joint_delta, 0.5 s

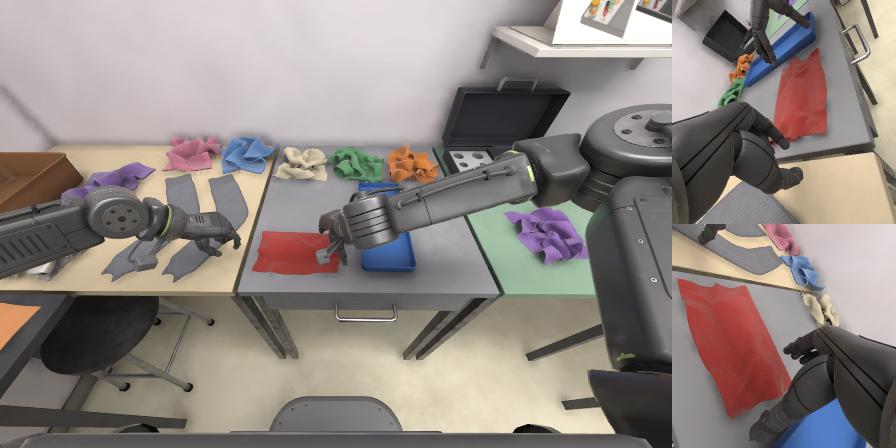R joints 104 27 -113 125 48 -61 84, 444 8 845, 5 -1 -100, 87 49 4, 81, tips 12 -10 103, 17 87 105, 4 90 105, -10 90 103, -23 87 86. L joints 108 79 -119 123 99 -40 -26, 432 242 841, 9 -1 -100, -48 88 -5, 14, tips 12 -21 104, 13 -58 105, 5 -37 63, -8 -34 55, -18 -33 50. Torso joints 605. Base. Head 0 49. Camera 131 1 1272, 66 0 -75, 0 -100 0

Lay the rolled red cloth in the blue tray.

R491317518321594401663500t500500500i500502499m500501500r500500500l500501499 L503501502501502496501501t500500500i500500500m500500500r500500500l500500500 T498 B500500500
